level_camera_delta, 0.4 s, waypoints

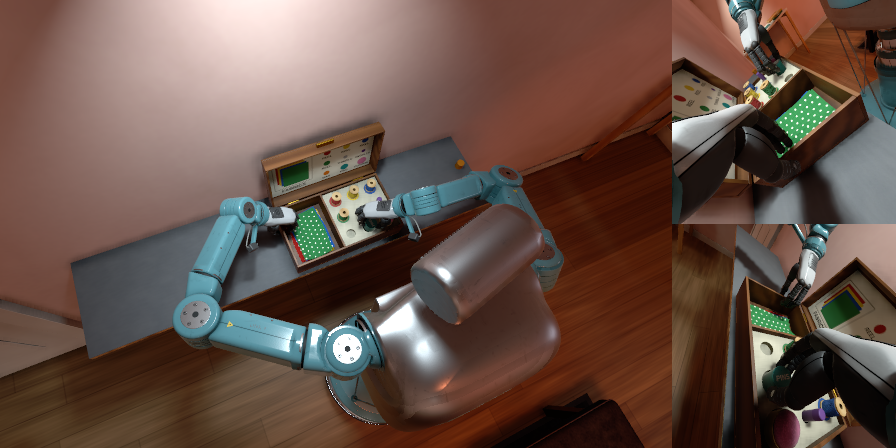R 201 1051 440, 0 100 0, -97 0 26, 28, tips 15 25 124, 22 68 125, 4 68 124. L -59 1070 419, 0 100 0, -91 0 -42, 23, tips 15 -28 124, 21 -66 126, 4 -66 126. Base. Camera 1136, 8 92 38, 100 -9 0

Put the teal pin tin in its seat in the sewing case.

R500506500500500500486t501510498i500493498m500497499 L500500500500500500499t500501500i500500500m500500500 B500500500
